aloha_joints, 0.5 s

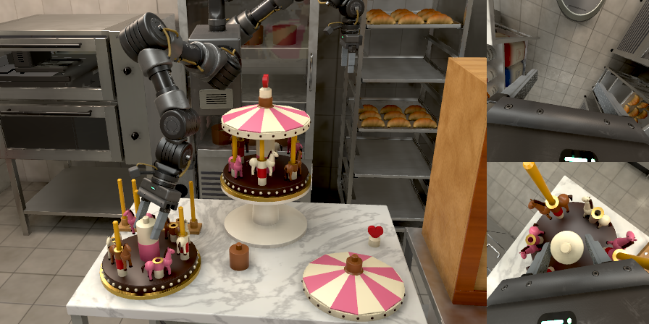R joints 46 132 -110 111 -43 -17 25, -113 -745 116, -36 -35 -87, -70 71 0, 64. L joints 131 -10 -115 70 -75 48 168, 527 -25 362, 0 0 -100, 0 100 0, 110. Torso joints 825. Base. Camera 137 -1786 755, 0 92 -40, 100 -1 -2
[2.281, -0.174, -2.005, 1.222, -1.302, 0.844, 2.926, 1.00, 0.808, 2.302, -1.923, 1.929, -0.751, -0.303, 0.437, 0.58, 0.825, 0.000, 0.000, 0.000]

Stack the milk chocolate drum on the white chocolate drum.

[2.279, -0.171, -2.003, 1.226, -1.301, 0.841, 2.927, 1.00, 0.746, 2.398, -1.799, 1.970, -0.815, -0.229, 0.423, 0.66, 0.826, 0.000, 0.000, 0.000]
